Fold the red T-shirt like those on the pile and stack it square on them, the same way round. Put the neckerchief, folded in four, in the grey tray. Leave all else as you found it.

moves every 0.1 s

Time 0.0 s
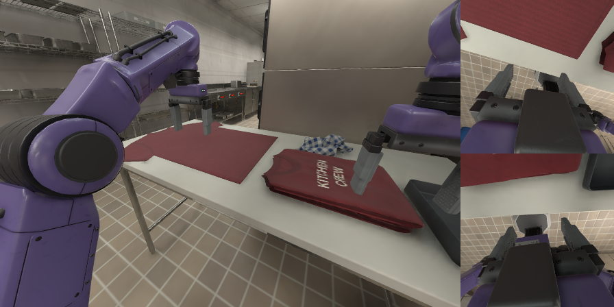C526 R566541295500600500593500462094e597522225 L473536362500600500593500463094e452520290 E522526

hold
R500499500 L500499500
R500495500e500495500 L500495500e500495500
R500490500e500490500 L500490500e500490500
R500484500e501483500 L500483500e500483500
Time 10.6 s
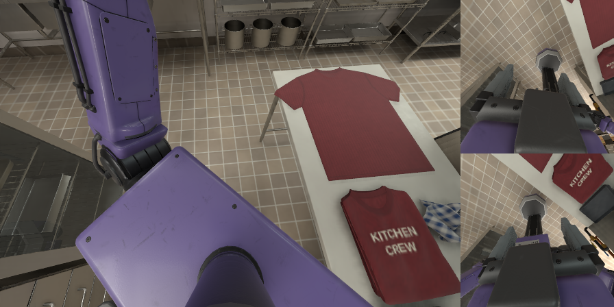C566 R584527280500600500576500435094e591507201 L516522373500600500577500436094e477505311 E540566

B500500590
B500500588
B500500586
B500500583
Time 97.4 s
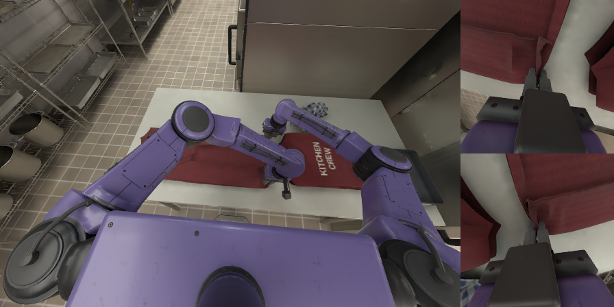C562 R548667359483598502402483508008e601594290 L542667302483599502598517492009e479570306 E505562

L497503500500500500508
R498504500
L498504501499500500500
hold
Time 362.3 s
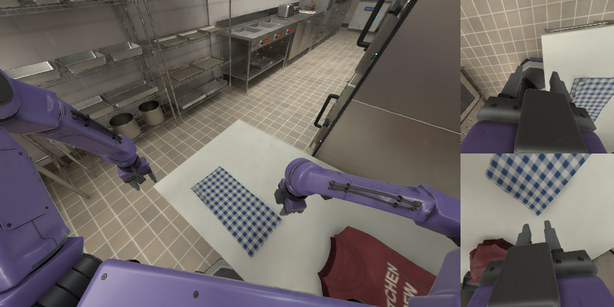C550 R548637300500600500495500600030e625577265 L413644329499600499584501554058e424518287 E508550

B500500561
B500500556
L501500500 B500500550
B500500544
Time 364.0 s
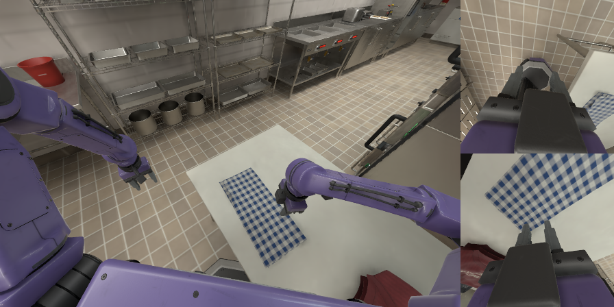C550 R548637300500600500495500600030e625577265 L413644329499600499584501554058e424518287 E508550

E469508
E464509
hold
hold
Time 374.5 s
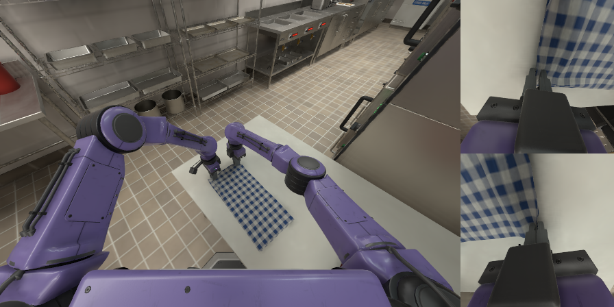C552 R511670366506599491441511580006e554594304 L481670345508599490558487420010e443553306 E500552

R502504501500500500505
R501504501500500500505
R501504501500500499505
L500503500
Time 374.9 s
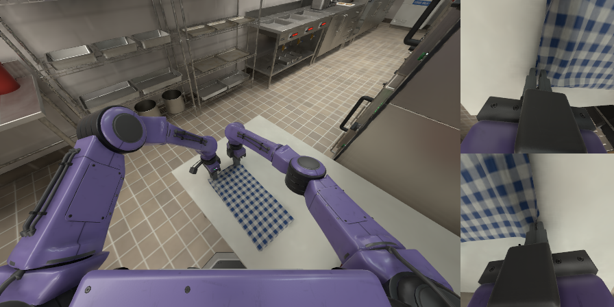C552 R511670365506599491441511580003e554594304 L481670345508599489558487420009e443553306 E500552

hold
R501503501500500500500
R501503501500500500505
hold
L500503500500500500495
L501503499
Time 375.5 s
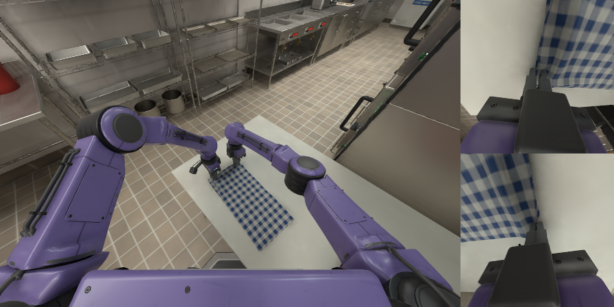C552 R511670365506599491441511580003e554594304 L481670345508599489558487420009e443553306 E500552

hold
L500503498
hold
hold
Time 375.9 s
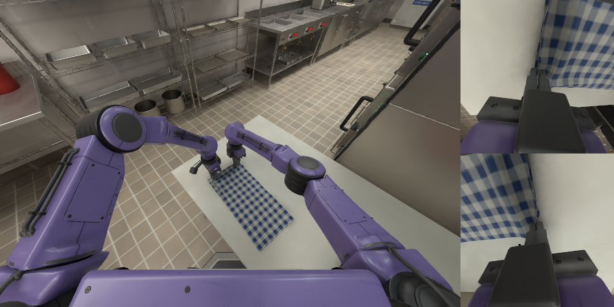C552 R511670365506599491441511580003e554594304 L482670345508599490558487420007e443553306 E500552

hold
hold
R502498501501500500500 L500499499501500501500
R502493501502500501500 L500494498502500502500
R503488500503500501500 L500490498503500503500
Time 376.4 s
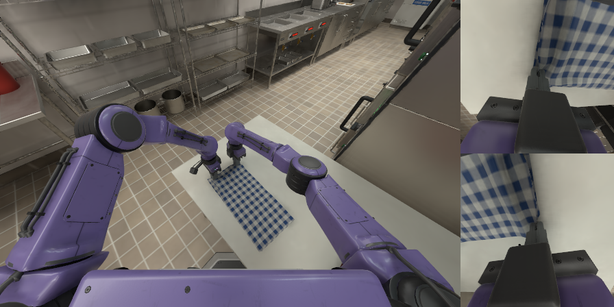C552 R511669365506599491441511580003e556594304 L482668344508599491558488420003e444551305 E500552

R504486500503500502505 L500488498503500504500
R502485499503500502500 L501486499503500503500
R502486498503500502500 L500486498503500503500
R501490498 L499490498
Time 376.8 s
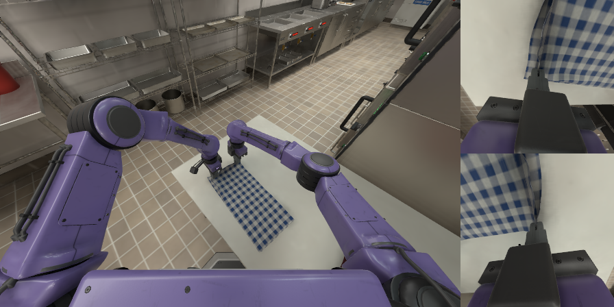C552 R511664364504600495441506581002e563591305 L482664343504600494559493419002e446546303 E500552

hold
hold
R500500501
hold
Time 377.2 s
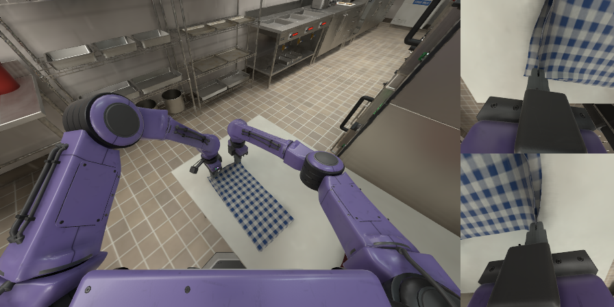C552 R512663364503600496441505581002e565591305 L482663343503600495559494419002e447544302 E500552

hold
hold
L500506501499501500500
R500500500 L499511502
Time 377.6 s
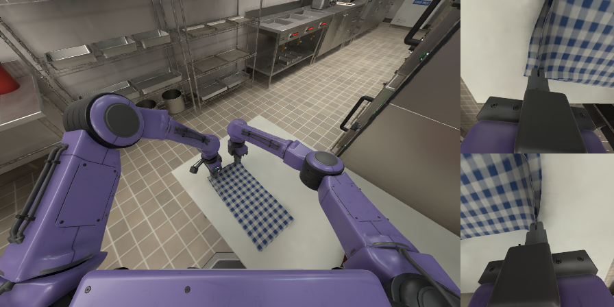C552 R511663364503600496441505581002e564591306 L482663343503600495559494419002e447545302 E500552

L499516503498501499500
L498515502498500499500
R500500499 L499511501
hold
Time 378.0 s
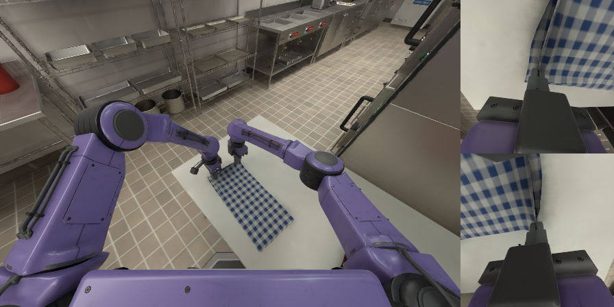C552 R511663364503600496441505581002e565591305 L482668344504600493558492419002e446550304 E500552

hold
hold
hold
R500496499 L497500504500500500535
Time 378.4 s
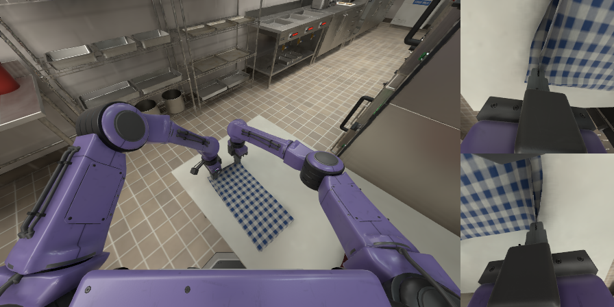C552 R511663364503600496441505581002e565591305 L482668344504600493558492419002e446550304 E500552

R500493498 L495500508
R500489497 L494500511
R499490496 L495500511500499499500
R499492497 L497500508
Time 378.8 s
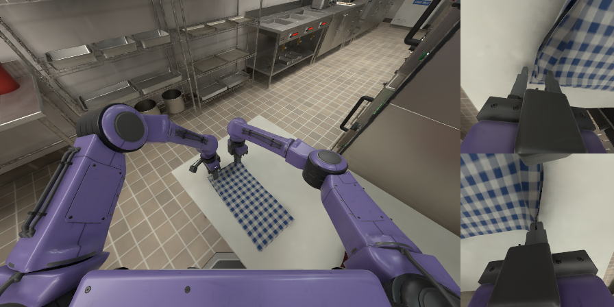C552 R511660363503600496441505581002e566589306 L480668347505600493558492419037e445552305 E500552

L498500504
L500499501500500500500
L500499500
hold
L500500500
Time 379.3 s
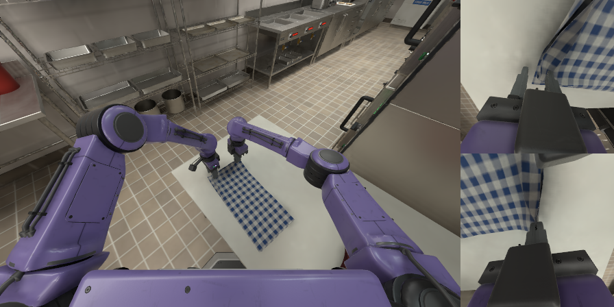C552 R511659363503600496441505581002e567589306 L480668348505600493559491420037e444552305 E500552

hold
R500501500 L500500499500501500503
R499504500 L498498496501503501500
R498508500 L497496492502506501500
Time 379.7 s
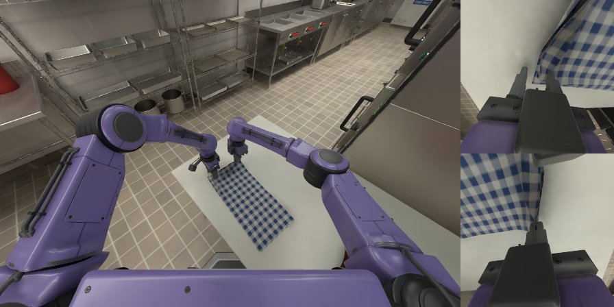C552 R511660363503600496441505581002e567589306 L479668347505600493557492418040e444552305 E500552

R498511501e494508498 L496497490502506501500
R498512501e493509498 L496500489501505501500
R498512502 L496504492
R498512502 L498507495
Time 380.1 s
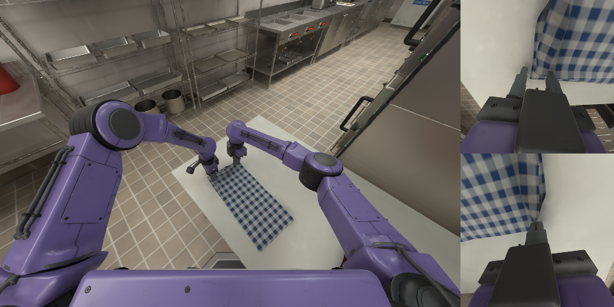C552 R510664363503600496441505581002e564592305 L478668345503600495553494415040e444549304 E500552

R499509502 L499507497
L500504499
hold
hold
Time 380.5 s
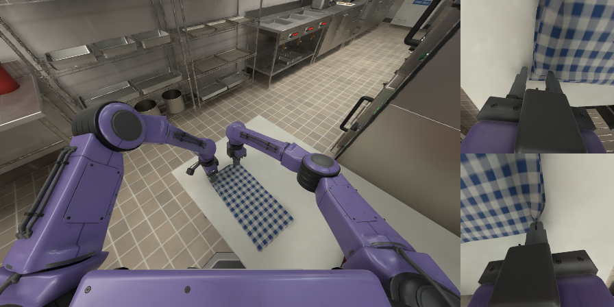C552 R510666364503600496441505581002e563592305 L478670344503600494553494415040e445550304 E500552

hold
hold
L500501500
L500502500
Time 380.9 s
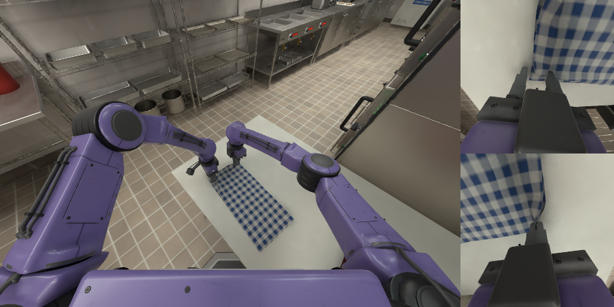C552 R510666364503600496441505581002e563592305 L478670344503600494553494415040e445550304 E500552

L500503499
L500503499
L500504499
hold
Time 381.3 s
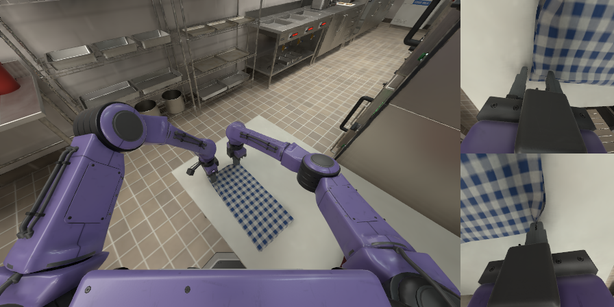C552 R510666364503600496441505581002e563592305 L478670344503600495553494415040e445550305 E500552

hold
L500503499
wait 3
L500503499499500500497
hold
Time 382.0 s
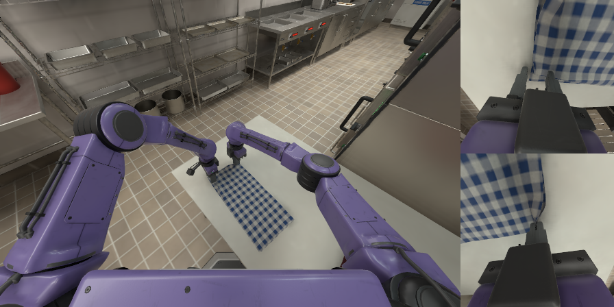C552 R510666364503600496441505581002e563592305 L478670344503600495553495415038e445550305 E500552

hold
L500503499500500499497
hold
L501503499499500500497
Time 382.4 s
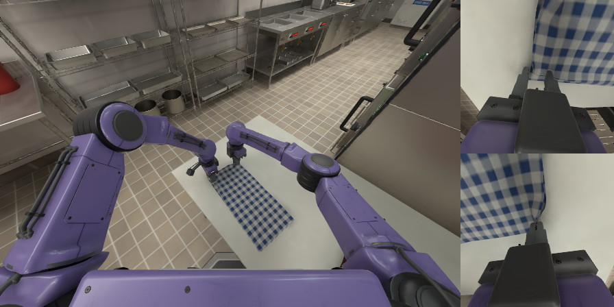C552 R510666364503600496441505581002e563592305 L478670344503600496553495415035e445550304 E500552

hold
L501503499499500500497
hold
L501503499500500499497
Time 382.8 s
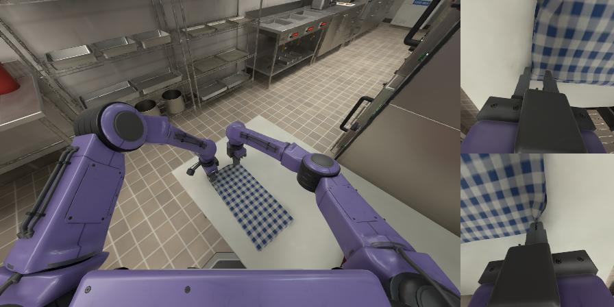C552 R510666364503600496441505581002e563592305 L478671344503600495553495415027e445550305 E500552

hold
L500503499499500500497
hold
L500503500499500500497
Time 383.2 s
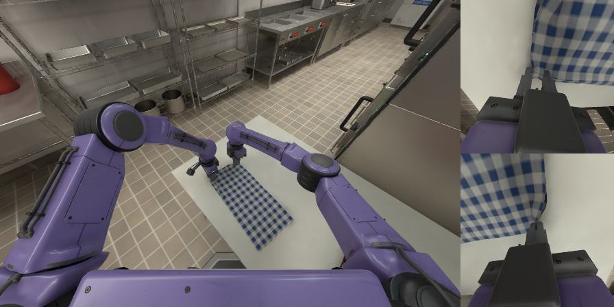C552 R510666364503600496441505581002e563592305 L478671344503600495553494415022e445550305 E500552

hold
L500503500500500500497
hold
L500503500500500500497
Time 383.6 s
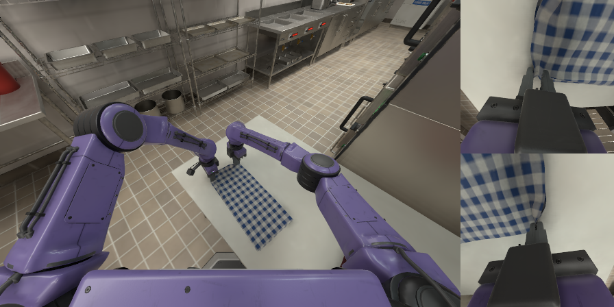C552 R510666364503600496441505581002e563592305 L478671344503600495553494415020e445551305 E500552

hold
L499504500500500500497
hold
L499503500500500501497
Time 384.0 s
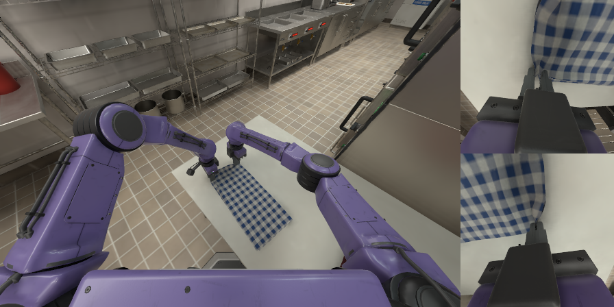C552 R510666364503600496441505581002e563592305 L478670344504600495553494415013e444551305 E500552

hold
L499503501500500501497
hold
L499504500500500500497
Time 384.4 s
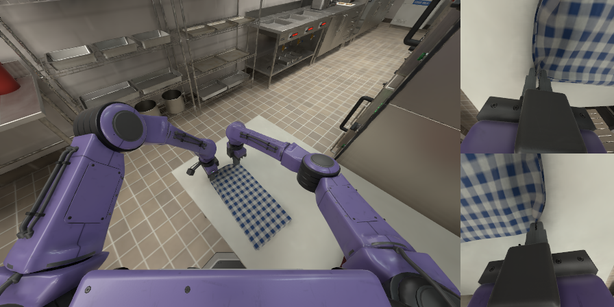C552 R510666364503600496441505581002e563592305 L478670344503600495553494415006e445550305 E500552

hold
L499503500500500500497
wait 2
L499504500
L500504500
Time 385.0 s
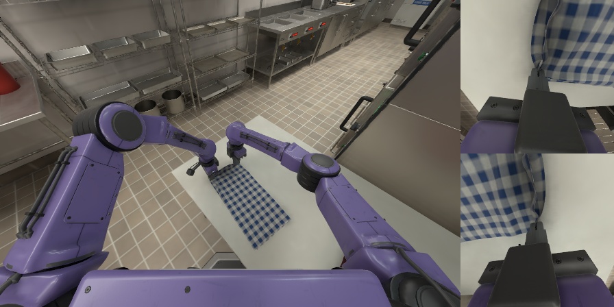C552 R510666364503600496441505581002e563592305 L478670344504600495553494415003e444550305 E500552

L500504499499500500508
L501503498
L501503497
L501504497499500500500
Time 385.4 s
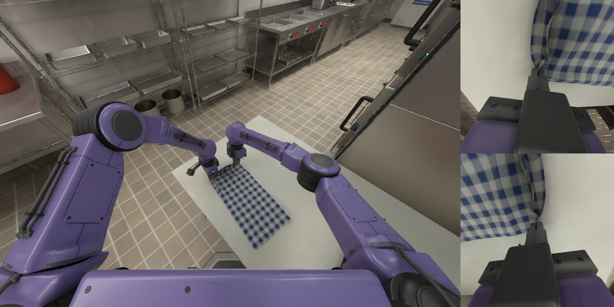C552 R510666364503600496441505581002e563592305 L478670344504600494553493415003e445550304 E500552

L501503497
L502503496498500500500
hold
L502503497498500499500
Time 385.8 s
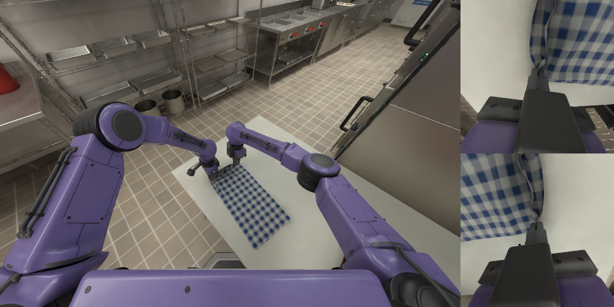C552 R510666364503600496441505581002e563592305 L479670343504600493553492415003e445550305 E500552

L501503497
L501503497498500499500
L501503496
L501503497498500499500
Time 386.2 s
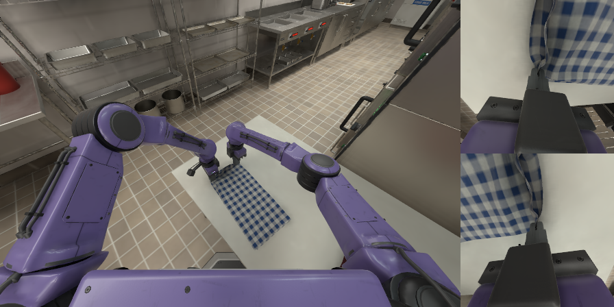C552 R510666364503600496441505581002e563592305 L479670342505600492553490416003e444551305 E500552

L501503497498500499500
L501503497498500499500
L502503497
L502503496
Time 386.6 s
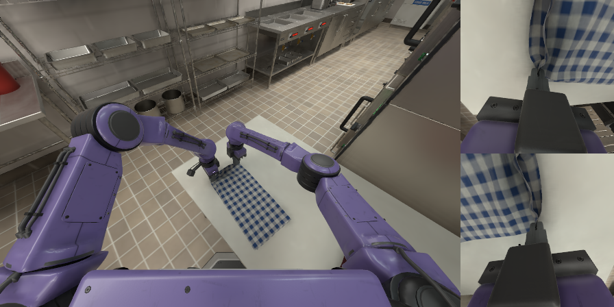C552 R510666364503600496441505581002e563592305 L480670341507599490553488416003e443551305 E500552

hold
L501504497
hold
L500503499
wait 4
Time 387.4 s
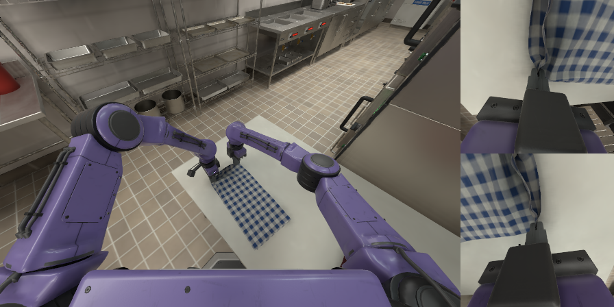C552 R510666364503600496441505581002e563592305 L480670341507599490553488416003e443551305 E500552

R502494501 L501495498500499501500
R504487501500501500500 L503486497501498502500
R506482501 L504478497502498502500
R507481500 L505474497503497502500
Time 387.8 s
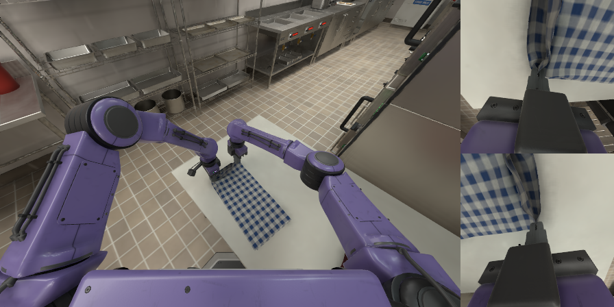C552 R511662364503600496442505581002e565591305 L481666340505600492554490417003e445547303 E500552

R506481499500501500500 L504474497503497502500
R505482499 L504476497503497502500
R504487500e506497501 L502484498
hold
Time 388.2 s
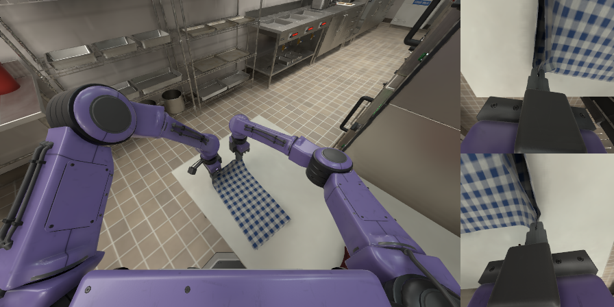C552 R513657364503600496443505582002e568588306 L482659339503600495557494418003e447539300 E500552

hold
L500500500
hold
hold
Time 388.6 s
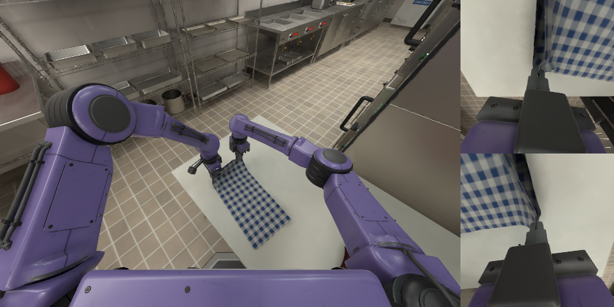C552 R513656364503600496443505582002e568588306 L482658339503600495557494418003e447539299 E500552

R500500500 Le489505503
Le478510506
L500500500e468515508
Le466519508
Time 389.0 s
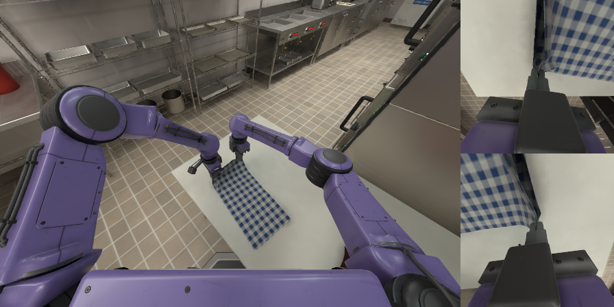C552 R513656364503600496443505582002e568588306 L482658339503600495557494418003e441541301 E500552

Le465522507
R501497498 L501496499500500501500e471519505
R504489496501501501500 L503489496502500502500e483504500
R507480492503501502500 L505480492503500502500e497486494
